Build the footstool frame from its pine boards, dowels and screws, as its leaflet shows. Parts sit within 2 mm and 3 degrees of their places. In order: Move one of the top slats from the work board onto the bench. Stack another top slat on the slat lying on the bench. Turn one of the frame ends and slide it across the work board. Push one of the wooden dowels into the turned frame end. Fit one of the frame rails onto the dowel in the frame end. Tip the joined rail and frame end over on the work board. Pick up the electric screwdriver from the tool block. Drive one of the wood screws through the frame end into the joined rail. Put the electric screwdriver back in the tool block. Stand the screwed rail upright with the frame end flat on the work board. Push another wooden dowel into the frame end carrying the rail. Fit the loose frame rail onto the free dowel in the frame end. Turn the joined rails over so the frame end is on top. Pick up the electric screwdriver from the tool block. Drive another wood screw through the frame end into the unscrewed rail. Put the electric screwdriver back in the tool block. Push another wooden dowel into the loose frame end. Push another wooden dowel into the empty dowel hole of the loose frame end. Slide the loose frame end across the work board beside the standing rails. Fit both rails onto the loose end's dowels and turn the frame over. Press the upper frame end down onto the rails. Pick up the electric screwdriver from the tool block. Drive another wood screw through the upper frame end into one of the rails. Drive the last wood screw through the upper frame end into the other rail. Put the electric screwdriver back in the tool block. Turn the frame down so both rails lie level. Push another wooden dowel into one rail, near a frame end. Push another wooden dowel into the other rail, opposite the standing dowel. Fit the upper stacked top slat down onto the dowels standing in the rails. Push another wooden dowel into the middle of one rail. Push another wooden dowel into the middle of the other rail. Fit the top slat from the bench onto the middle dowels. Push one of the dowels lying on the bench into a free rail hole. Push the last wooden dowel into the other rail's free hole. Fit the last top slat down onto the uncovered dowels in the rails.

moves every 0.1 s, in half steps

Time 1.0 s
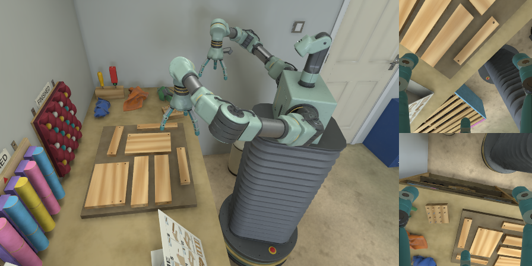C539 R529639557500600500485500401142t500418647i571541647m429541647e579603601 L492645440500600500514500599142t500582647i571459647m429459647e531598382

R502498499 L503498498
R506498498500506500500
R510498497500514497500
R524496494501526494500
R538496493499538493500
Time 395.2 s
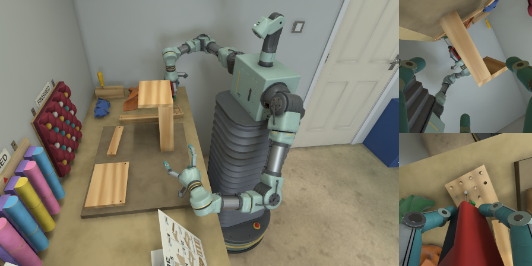C539 R469685580506600503442506418038t500477646i526515646m475513646e516620627 L494683427462504593407499462128t500572646i562464647m438463647e583692392

hold
R502496499
hold
hold
R504498499
hold
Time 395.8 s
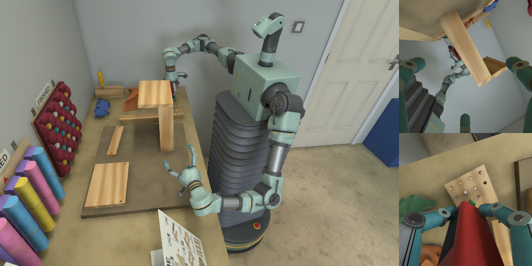C539 R469685580506600503442506418038t500477646i526515646m475513646e515620627 L494683427462504593407499462128t500572646i562464647m438463647e583692392

R504500499
hold
R503500498
hold
hold
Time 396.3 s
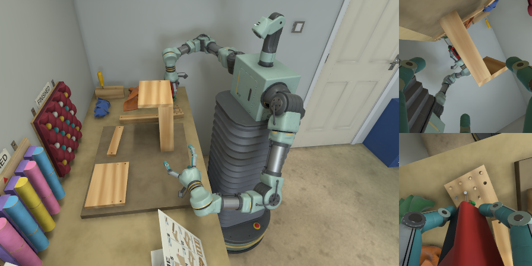C539 R469686579506600503442506418038t500477646i526515646m475513646e515620627 L494683427462504593407499462128t500572646i562464647m438463647e583692392

hold
R503498500
hold
hold
hold
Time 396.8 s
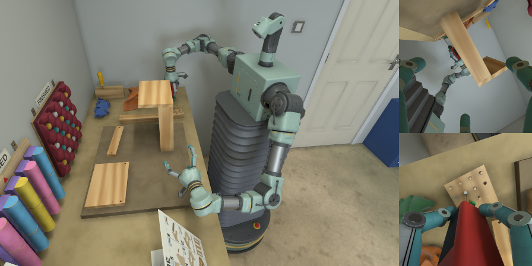C539 R469686579506600503443506418038t500477646i526515646m476513646e515620627 L494683426462503593407499462128t500572646i562464647m438463647e583692392

hold
hold
R502496499
hold
R502494499
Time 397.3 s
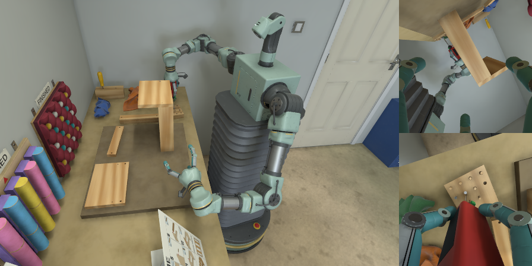C539 R469686579506600503442506418038t500477646i526515646m476513646e515620627 L494683427462503593407499462128t500572646i562464647m438463647e583692392

hold
R503492498
R503490498
hold
hold
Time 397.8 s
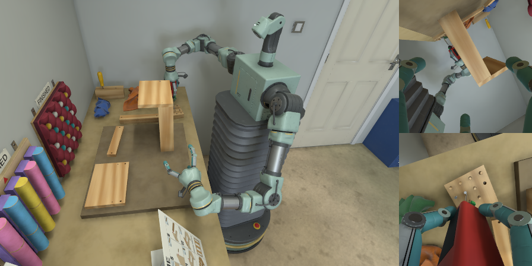C539 R469685579506600503442506418038t500477646i526515646m476513646e515620627 L494683427462504593407499462128t500572646i562464647m438463647e583692392

hold
hold
hold
hold
R503494498
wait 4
R503494500
hold
hold
hold
R506464505497500502500
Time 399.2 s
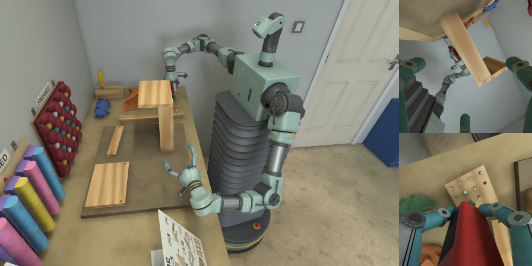C539 R469685579506600503442506418038t500477646i526515646m476513646e515620627 L494683427462504593407499462128t500572646i562464647m438463647e583692392

R511438507496500505500
R511430507496500505500
R510448503
R504466499
R502474499
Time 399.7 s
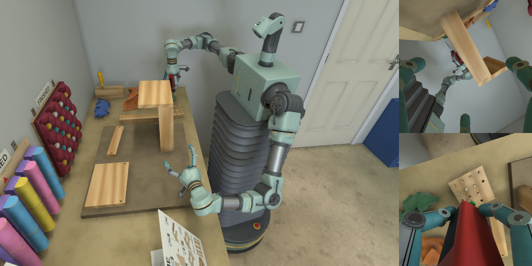C539 R470674581504600501442503418038t500477646i526515646m476513646e519618628 L494683427462504593407499462128t500572646i562464647m438463647e583692392

hold
hold
hold
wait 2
R504504499
R506514498
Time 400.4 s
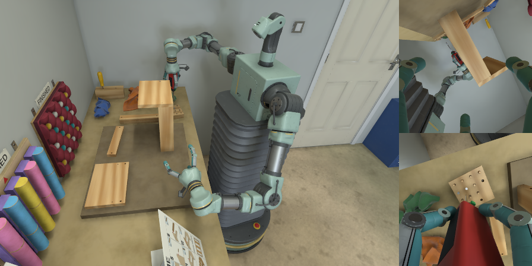C539 R470673581504600501442503418038t500477646i526515646m476513646e519618628 L494683427462504593407499462128t500572646i562464647m438463647e583692392

R507522499
R509522498
R507522499
R506520498
R504516499
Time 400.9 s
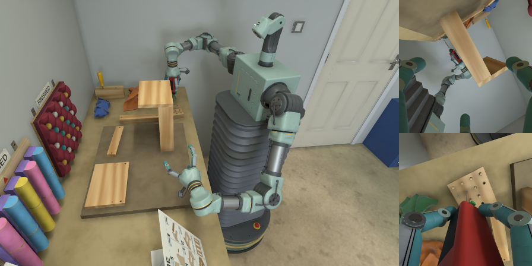C539 R471679581504600501442503418038t500477646i526515646m476513646e519619629 L494683427462504593407499462128t500572646i562464647m438463647e583692392

R504512499
R503510500
R503508500
hold
hold
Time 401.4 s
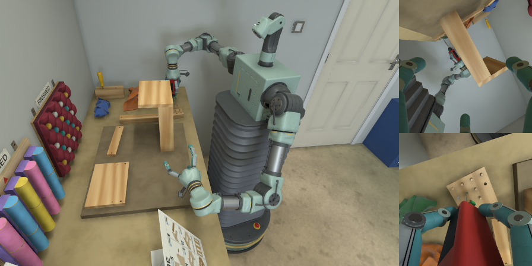C539 R471683581504600501442503418038t500477646i526515646m476513646e519619629 L494683427462504593407499462128t500572646i562464647m438463647e583692392

hold
hold
hold
hold
hold
hold
hold
R503494498
hold
R503492498
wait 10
R502498499
hold
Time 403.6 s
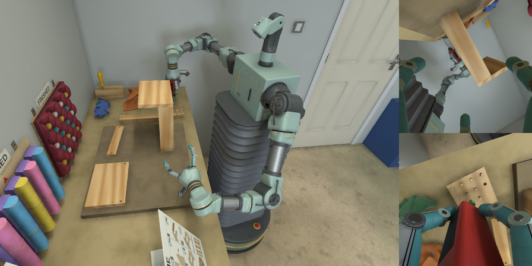C539 R471682581504600501442503418038t500477646i526515646m476513646e519619629 L494683427462504593407499462128t500572646i562464647m438463647e583692392

R504500499
R504498499
R504500499
hold
R503500498
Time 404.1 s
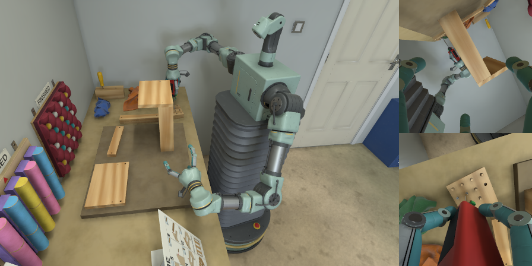C539 R471683581504600501442503418038t500477646i526515646m476513646e519619629 L494683427462504593407499462128t500572646i562464647m438463647e583692392

hold
R503498498
R502498499
R503500500
hold
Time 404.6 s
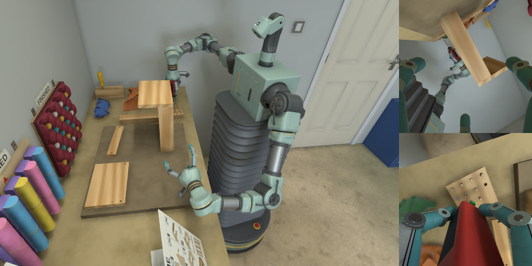C539 R471684581504600501442503418038t500477646i526515646m476513646e519619629 L494683427462504593407499462128t500572646i562464647m438463647e583692392

R504500499
hold
hold
R502494499
hold
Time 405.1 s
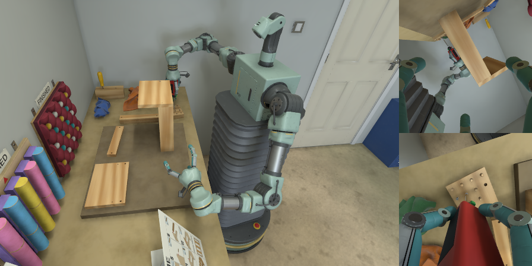C539 R471684581504600501442503418038t500477646i526515646m475513646e519619629 L494683426462503593407499462128t500572646i562464647m438463647e583692392

hold
hold
hold
R504496499
hold
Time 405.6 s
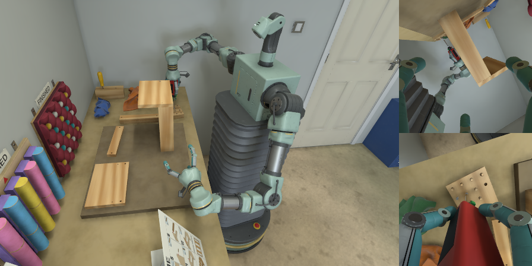C539 R471684581504600501442503418038t500477646i526515646m475513646e519619629 L494683427462504593407499462128t500572646i562464647m438463647e583692392

R503498500
hold
R502498499
hold
hold
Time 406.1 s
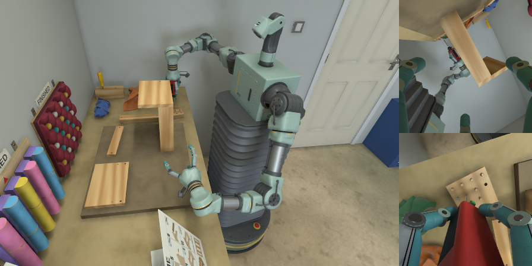C539 R471684581504600501442503418038t500477646i526515646m476513646e519619629 L494683427462503593407499462128t500572646i562464647m438463647e583692392

hold
hold
hold
hold
hold
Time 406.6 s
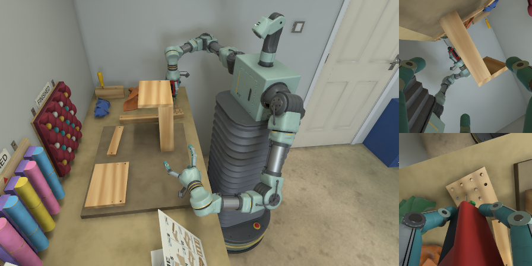C539 R471684581504600501442503418038t500477646i526515646m476513646e519619629 L494683427462503593407499462128t500572646i562464647m438463647e583692392

hold
R503496500
hold
hold
hold
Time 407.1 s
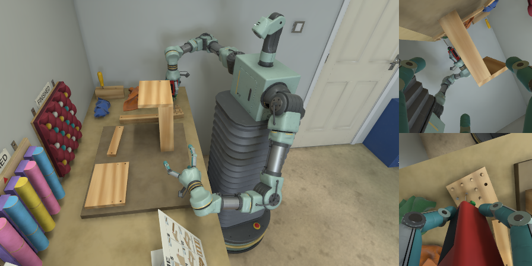C539 R471684581504600501442503418038t500477646i526515646m475513646e519619629 L494683427462504593407499462128t500572646i562464647m438463647e583692392

hold
R503494498
R503492498
R502490499
R502488499
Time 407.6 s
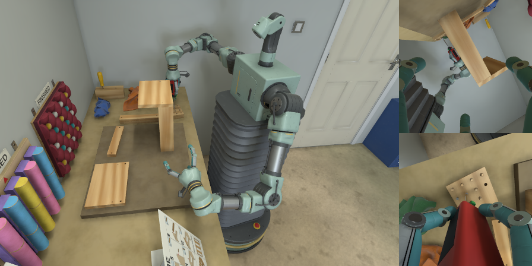C539 R471684581504600501442503418038t500477646i526515646m475513646e519619629 L494683427462504593407499462128t500572646i562464647m438463647e583692392

hold
hold
hold
hold
hold
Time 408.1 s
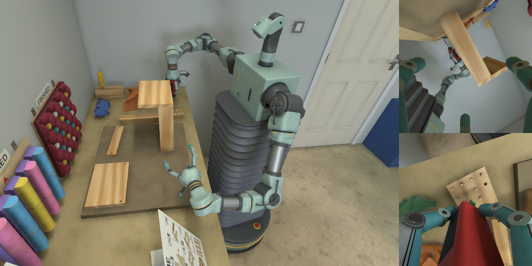C539 R471683581504600501442503418038t500477646i526515646m475513646e519619629 L494683427462504593407499462128t500572646i562464647m438463647e583692392

hold
hold
hold
hold
hold
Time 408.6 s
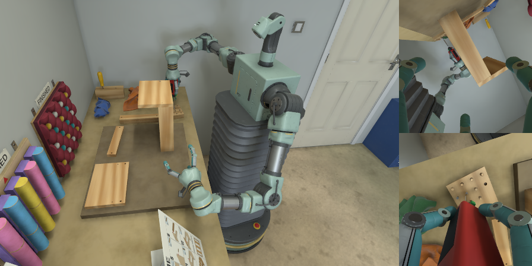C539 R471683581504600501442503418038t500477646i526515646m475513646e519619629 L494683427462504593407499462128t500572646i562464647m438463647e583692392

hold
R497494500500500497500
R495494496502500496500
R492494493504500495500
hold
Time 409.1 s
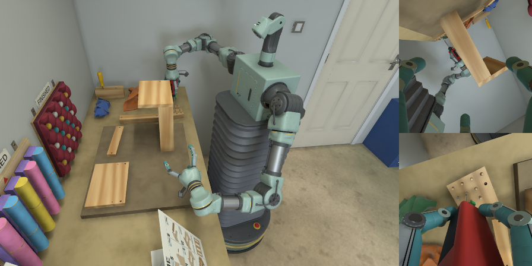C539 R470683581506600502443505418038t500477646i526515646m475513646e517620628 L494683427462504593407499462128t500572646i562464647m438463647e583692392

hold
hold
R504496499500500500500
hold
hold
